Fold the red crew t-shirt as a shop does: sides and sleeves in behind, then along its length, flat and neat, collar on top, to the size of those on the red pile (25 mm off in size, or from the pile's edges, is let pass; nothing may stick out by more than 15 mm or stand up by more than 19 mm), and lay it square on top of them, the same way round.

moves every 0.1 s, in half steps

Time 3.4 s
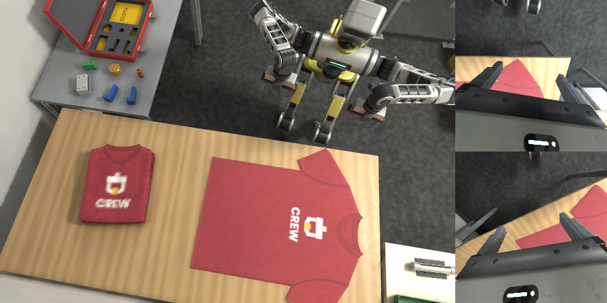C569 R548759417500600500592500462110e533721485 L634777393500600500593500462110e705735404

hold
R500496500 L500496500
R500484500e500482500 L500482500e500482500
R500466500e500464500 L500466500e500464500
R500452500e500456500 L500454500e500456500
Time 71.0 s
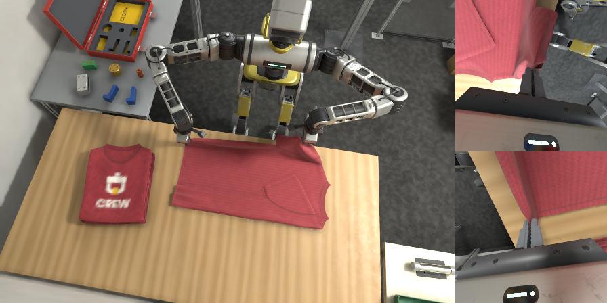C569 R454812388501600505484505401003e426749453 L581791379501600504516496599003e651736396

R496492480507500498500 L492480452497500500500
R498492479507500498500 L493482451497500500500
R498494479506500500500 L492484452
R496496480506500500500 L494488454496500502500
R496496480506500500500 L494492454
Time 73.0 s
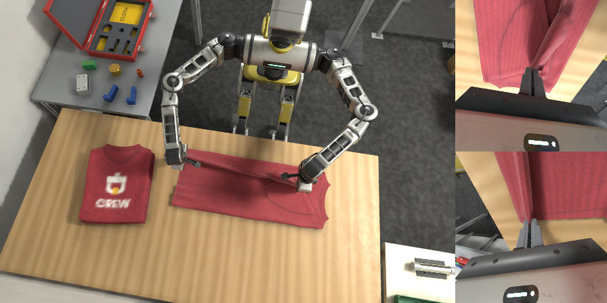C569 R451817370506593537484537409003e444752421 L573802331500600501516499599003e625743382

R498510493507500498500 L496538472
R498510493508500500500 L496540475
R500510494508500500500 L496542475
R500510497507500498500 L496544475
R500508497507500498500 L496542480
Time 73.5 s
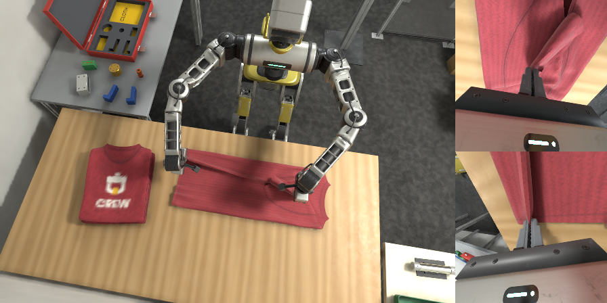C569 R450819368508590543485544411003e449755416 L572813325500600501516499599003e618749380

R499508499506500500500 L498538485
R500506500504500501500 L499530489
R500504500503500500500 L498520493
L498510496
R500500500
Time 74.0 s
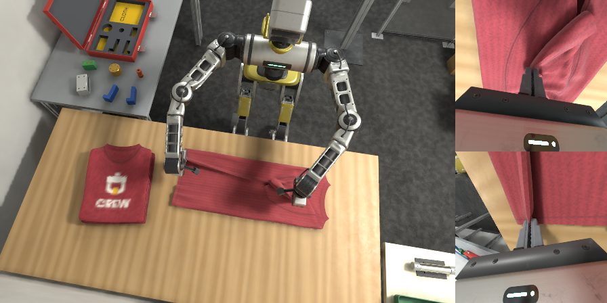C569 R450820368508589546485546413003e452756413 L572819322500600500516500599003e614753379

hold
hold
hold
R499500499500500500510 L500504494497500500509
R498502496497500500523 L499510489494500500527
R498502490490500502500 L496514478492500500500
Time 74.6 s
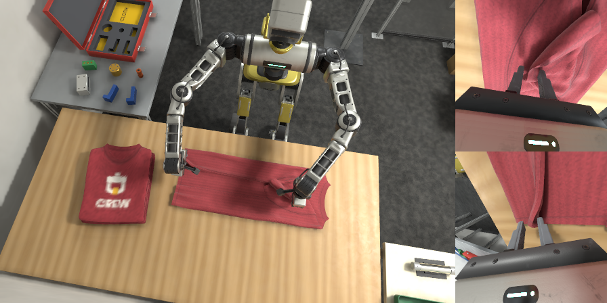C569 R450821368508589544485545412026e452756413 L571820321500600497516503599030e614754379

R498500485483500504510 L493510466487500502510
R498498479478500504500 L489506455482500502500
R497498476473500503503 L490502445475500504500
R496498472473500503500 L490500442472500504500
R494494468472500504500 L493494445472500504500
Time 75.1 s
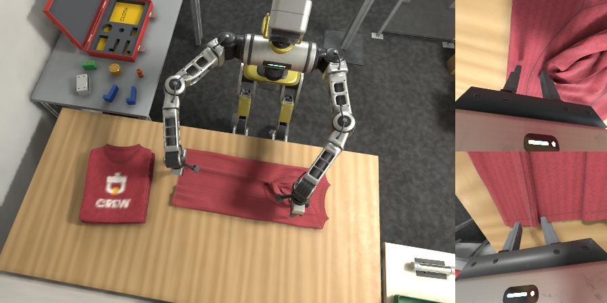C569 R449820361504597524484524404039e446753419 L569821307497597478516523596040e610756379

R497484468475500504500 L494482454478500504500
R496470472476500503500 L494466465485500502500
R496450472480500504500 L496444483
R495434476485500502500 L500428503500500500500
R501436484489500501500e496466507 L501430520510500498500
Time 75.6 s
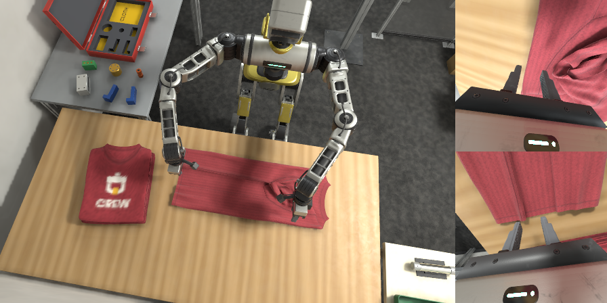C569 R448808354501600505483505402039e442748423 L568808303495595470515530594040e610751379

R500450492490500502500 L500440533515500498500
R501460493493500502500 L499452545518500498500
R501464496494500500500 L503460554520500496500
R506466497 L503466562521500498500
R506470500 L502470566520500499500
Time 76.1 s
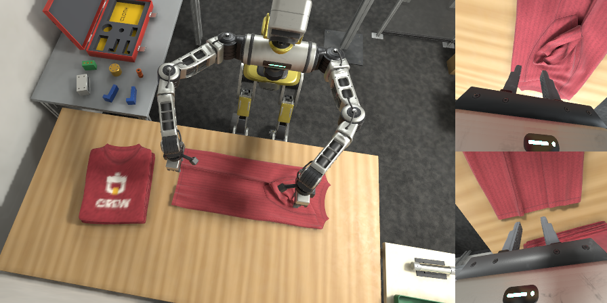C569 R448798353500600500483500401039e441742425 L568796316498599487516514598040e614743380

R507474498 L503476559517500499500
R506478500 L504484552515500498500
R504480498 L504488547514500497500e514484505
R504484498 L505490542514500497500
R503490500 L504492525510500498500
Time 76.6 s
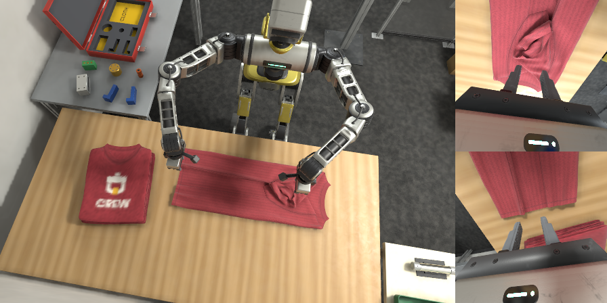C569 R450792352500600500483500401039e442740424 L570792329500600499516501599040e619739381

L503498508
hold
hold
B501500499
B501500491
B500500476
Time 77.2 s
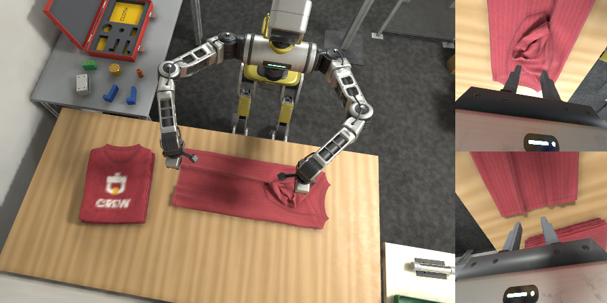C569 R448792354500600500482500402039e442740425 L567792329500600500518500598040e619739381

L497500500 B500500459
R497500503 L496498502 B500500446
B500500437
R499500501 L497500500 B500500433
B500500433
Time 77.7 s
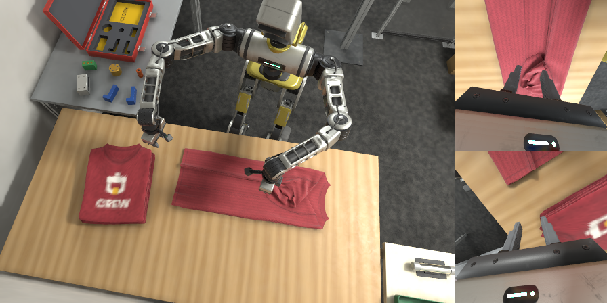C569 R424792381500600500461500408039e434740449 L535792330500600500539500592040e598739370

B500500439
B500500449
B500500463
R501500499 L503500500 B500500480
B503500494
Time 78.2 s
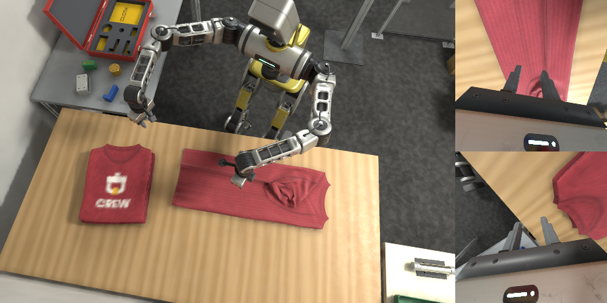C569 R411792400500600500448500415039e431740470 L514792335501600500552500585040e580739364

R501500496 L504500498 B514500501
B530500501
R498504496 B544500500
B553500500
B558500500
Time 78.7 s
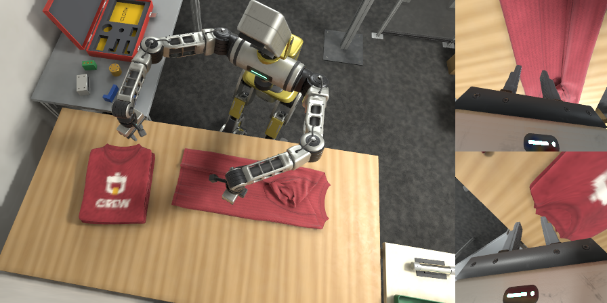C569 R401792382500600500448500414039e422740454 L504792317500600500552500586040e572739349

B558500499
B553500499
B543500500
L501498501 B529500500
B514500500
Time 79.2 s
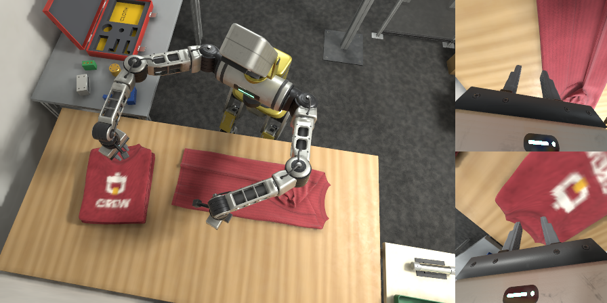C569 R389792362500600500448500415039e409740432 L492792297501600500552499585040e558739327

B503500505
B500500500
hold
hold
hold
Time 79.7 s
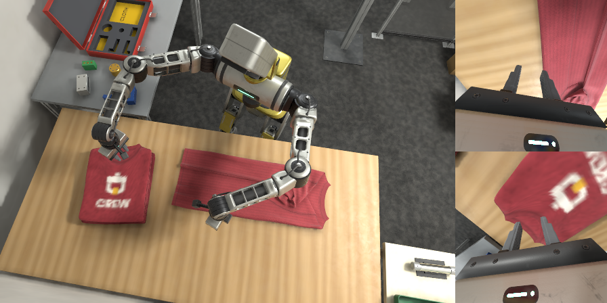C569 R389792362500600500448500415039e409740432 L492792297500600500552500585040e557739326

hold
hold
hold
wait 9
B500500498
B500500494
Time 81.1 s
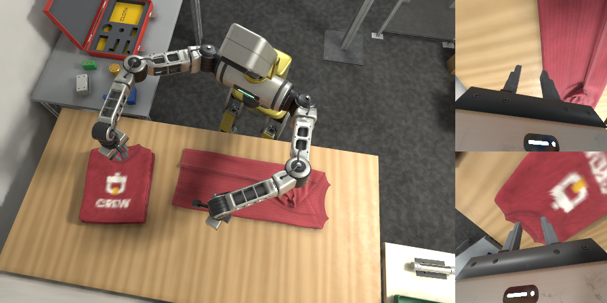C569 R389792363500600500448500415039e409740432 L492792297500600500552500585040e557739326

B500500492
B500500492
B500500501
B500500509
B499500517
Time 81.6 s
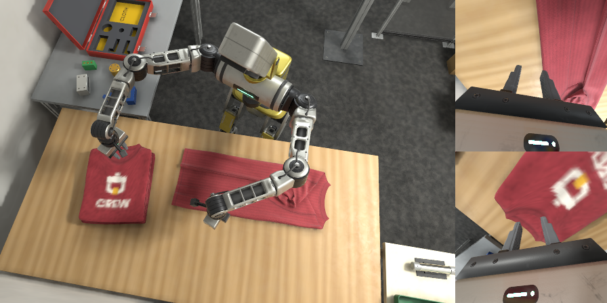C569 R388792363500600500447500415039e409740433 L491792297501600500553500585040e557739326

B498500527
R501500499 L503500500 B497500539
B497500551
R503500497 B496500560
B496500568
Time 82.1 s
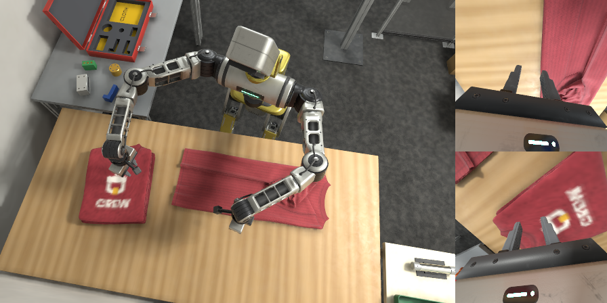C569 R403792342500600500462500408039e412740414 L515792294500600500538500592040e575739333

L501500501 B495499573
B495499576
R500498500 B495500577
L500498500 B495500576
B496500572
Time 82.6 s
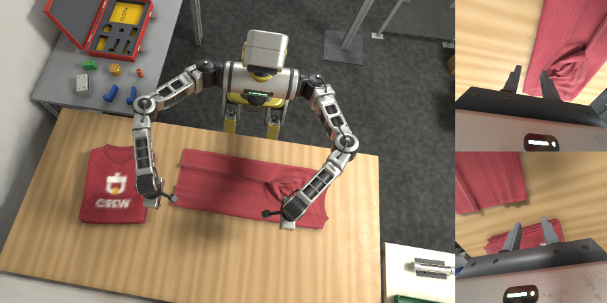C569 R436792312500600500489500401039e425740384 L557792297500600500511500599040e604739352

B496500567
B496500559
B497500550
R499500501 L497500500 B498499539
R497502500 B498499527
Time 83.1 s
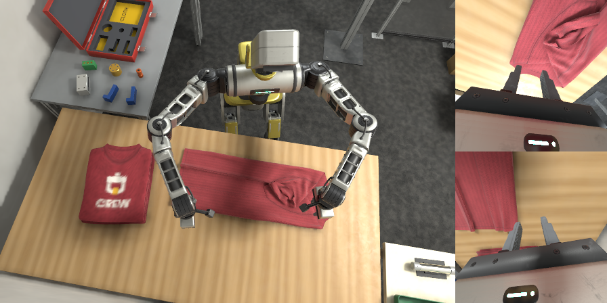C569 R465792297500600500510500400039e439740364 L587792307500600500490500600040e621739370

B499500514
R496500502 L497500500
hold
L499500499
hold
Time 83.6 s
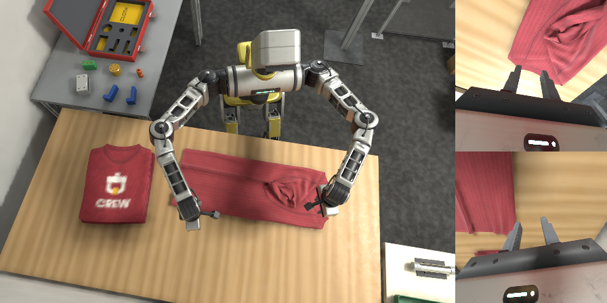C569 R468792296500600500512500401039e440740362 L589792308500600500488500599040e622739372

hold
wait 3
B500500502
B500500504
B501500506
B501500508
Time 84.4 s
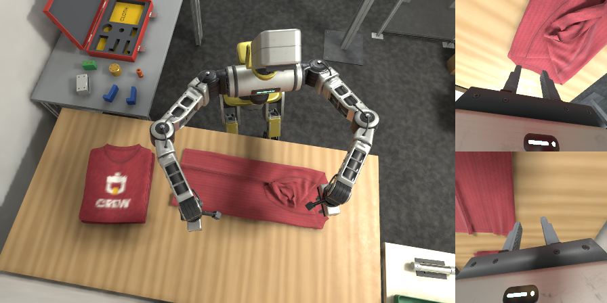C569 R469792295500600500513500401039e441740361 L591792309500600500487500599040e623739373

B501500509
B501500511
B501500513
B501500514
B501500515
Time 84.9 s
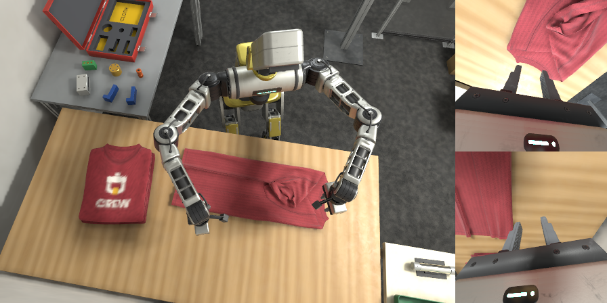C569 R476792292500600500518500402039e445740357 L597792311500600500482500598040e626739376

B502500516
B502500517
B501500517
B501500517
B502500517
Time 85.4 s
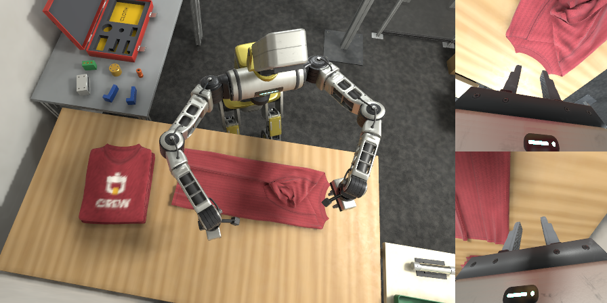C569 R486792288500600500524500403039e451740351 L605792314500600500476500597040e630739382

B502500517
B501500517
B501500516
B501500515
B501500513
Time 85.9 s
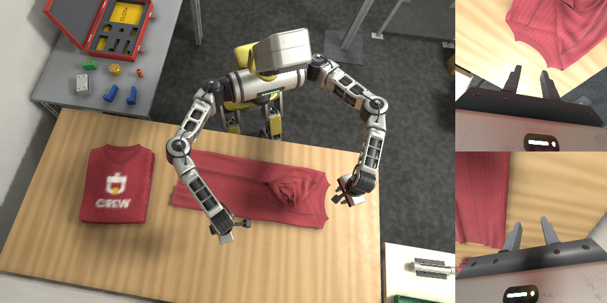C569 R496792284500600500530500405039e457740345 L613792318500600500470500595040e634739387

B501500512
B501500511
B501500509
B501500507
B501500505
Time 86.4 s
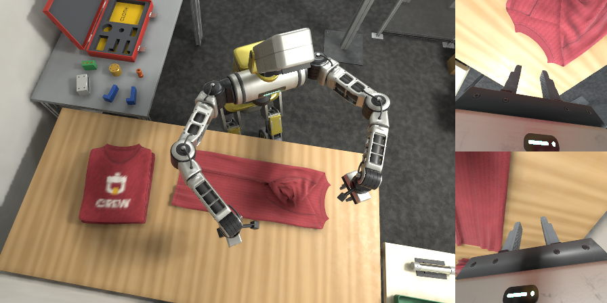C569 R502792282500600500533500406039e460740342 L618792321500600500467500594040e636739390

B500500503
hold
hold
hold
hold
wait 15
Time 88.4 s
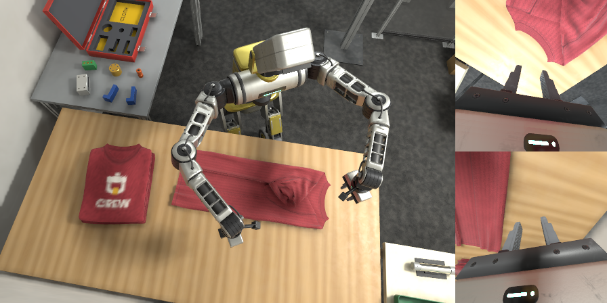C569 R502792282500600500534500406039e461740341 L618792321500600500466500594040e636739391

B499500497
B496500489
B492500477
R497500500 L497498500 B489500465
R496500502 B485501455
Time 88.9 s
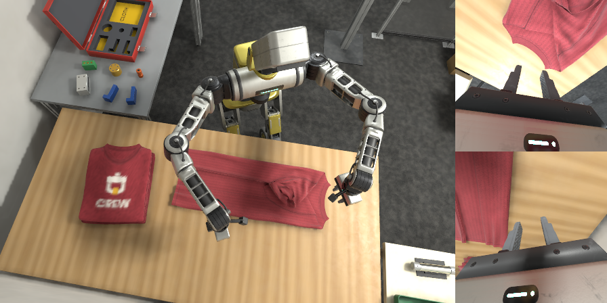C569 R489792289500600500526500403039e454740349 L607792318500600500474500596040e632739387

B482501446
R499498501 L497500500 B479501438
B478501431
R499500501 B476502426
R499500501 B475502423
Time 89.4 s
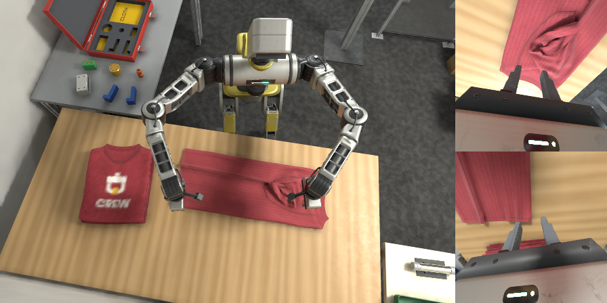C569 R449792317500600500501500400039e431740382 L571792315500600501499499600040e614739376

B474502421
B474502421
B475502424
B477502428
B478501433
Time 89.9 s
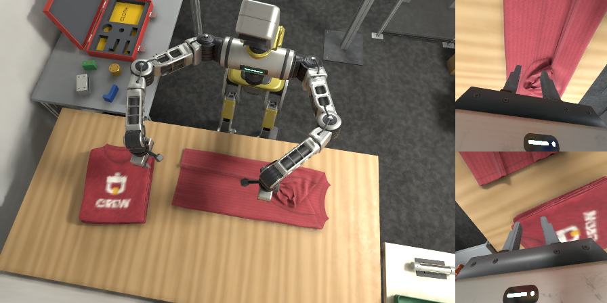C569 R415792359500600500473500404039e416740427 L532792323501600500527500596040e589739369

R501500499 B480501440
B483501449
L501500499 B487501458
R503500497 B490500468
L501500499 B494500480
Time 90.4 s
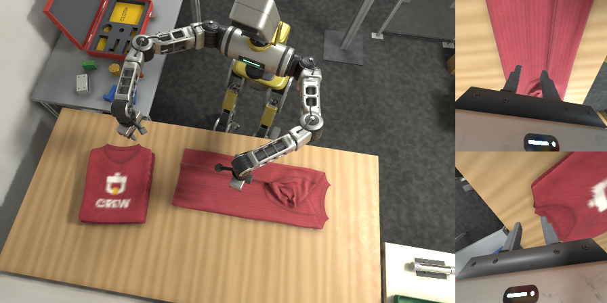C569 R401792387500600500458500409039e413740457 L510792333501600500542500591040e573739369

R501500499 L503500500 B497500491
R501500496 L504502498
hold
L500500500
hold
hold
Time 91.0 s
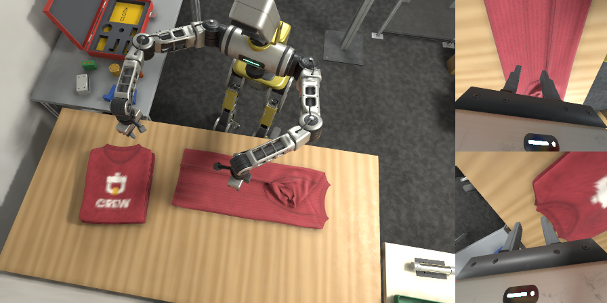C569 R401792388500600500457500410039e414740459 L510792333500600500543500590040e572739369

R500500500 B500500502
B500500508
B500500516
B500500526
R501500499 L503500500 B500500535
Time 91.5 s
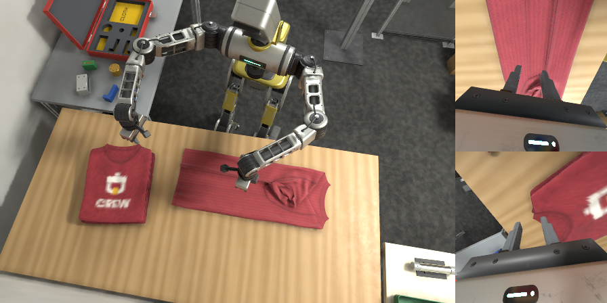C569 R406792380500600500462500407039e415740453 L519792332500600500538500593040e577739371

B500500544
R501500499 B500500551
R501500499 B500500558
L501500499 B500500565
B500500570
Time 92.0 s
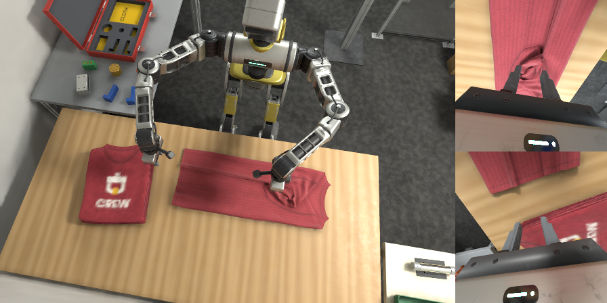C569 R430792354500600500483500401039e422740429 L550792331500600500517500599040e598739381

R501498499 B500500575
L501500501 B500500578
R503500500 B500500580
B500500581
B500500582
